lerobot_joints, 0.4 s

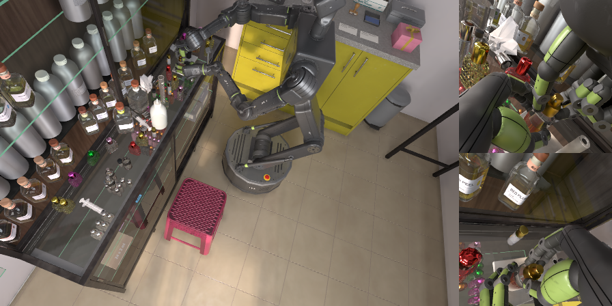R joints 81 3 -95 58 49 -90 107, 619 -53 83, 1 0 -100, 67 -74 0, 15, tips 15 31 124, 24 60 126, 7 61 125, -10 41 57, -21 41 52. L joints 30 -1 -50 75 -39 -54 142, 619 -51 46, 70 -57 -42, -63 -77 0, 28, tips 16 -24 124, 24 -66 125, 7 -68 125, -10 -43 56, -22 -42 50. Torso joints 438. Base. Camera 313 1059 1142, -5 -50 -86, -97 -18 16
{"right_j1.pos": 81.5, "right_j2.pos": 2.8, "right_j3.pos": -95.0, "right_j4.pos": 58.0, "right_j5.pos": 49.3, "right_j6.pos": -90.4, "right_j7.pos": 106.6, "right_grip.pos": 15, "right_thumb_x.pos": 14.5, "right_thumb_y.pos": 30.7, "right_thumb_z.pos": 124.2, "right_index_x.pos": 24.4, "right_index_y.pos": 60.4, "right_index_z.pos": 125.8, "right_middle_x.pos": 6.5, "right_middle_y.pos": 60.8, "right_middle_z.pos": 124.9, "right_ring_x.pos": -10.0, "right_ring_y.pos": 40.8, "right_ring_z.pos": 57.1, "right_little_x.pos": -21.4, "right_little_y.pos": 40.7, "right_little_z.pos": 52.2, "left_j1.pos": 29.7, "left_j2.pos": -1.0, "left_j3.pos": -50.0, "left_j4.pos": 75.0, "left_j5.pos": -39.0, "left_j6.pos": -54.2, "left_j7.pos": 142.0, "left_grip.pos": 29, "left_thumb_x.pos": 15.5, "left_thumb_y.pos": -24.4, "left_thumb_z.pos": 124.1, "left_index_x.pos": 23.9, "left_index_y.pos": -66.0, "left_index_z.pos": 125.2, "left_middle_x.pos": 6.7, "left_middle_y.pos": -68.1, "left_middle_z.pos": 124.8, "left_ring_x.pos": -10.0, "left_ring_y.pos": -42.9, "left_ring_z.pos": 55.5, "left_little_x.pos": -21.9, "left_little_y.pos": -42.2, "left_little_z.pos": 50.4, "t1.pos": 437.9, "forward.pos": 0.0, "left.pos": 0.0, "turn_left.pos": 0.0}

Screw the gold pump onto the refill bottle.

{"right_j1.pos": 80.5, "right_j2.pos": -7.3, "right_j3.pos": -93.0, "right_j4.pos": 39.0, "right_j5.pos": 51.8, "right_j6.pos": -97.8, "right_j7.pos": 116.3, "right_grip.pos": 1, "right_thumb_x.pos": 15.1, "right_thumb_y.pos": 33.3, "right_thumb_z.pos": 123.7, "right_index_x.pos": 24.0, "right_index_y.pos": 59.5, "right_index_z.pos": 125.3, "right_middle_x.pos": 6.2, "right_middle_y.pos": 59.9, "right_middle_z.pos": 124.4, "right_ring_x.pos": -10.1, "right_ring_y.pos": 41.5, "right_ring_z.pos": 57.3, "right_little_x.pos": -20.9, "right_little_y.pos": 40.9, "right_little_z.pos": 51.8, "left_j1.pos": 29.7, "left_j2.pos": -1.1, "left_j3.pos": -50.0, "left_j4.pos": 74.8, "left_j5.pos": -39.2, "left_j6.pos": -54.1, "left_j7.pos": 142.2, "left_grip.pos": 13, "left_thumb_x.pos": 17.8, "left_thumb_y.pos": -51.9, "left_thumb_z.pos": 115.0, "left_index_x.pos": 21.6, "left_index_y.pos": -53.5, "left_index_z.pos": 121.4, "left_middle_x.pos": 5.8, "left_middle_y.pos": -52.7, "left_middle_z.pos": 118.2, "left_ring_x.pos": -10.3, "left_ring_y.pos": -42.3, "left_ring_z.pos": 55.8, "left_little_x.pos": -21.6, "left_little_y.pos": -42.2, "left_little_z.pos": 50.3, "t1.pos": 438.9, "forward.pos": -0.3, "left.pos": 0.2, "turn_left.pos": 0.0}
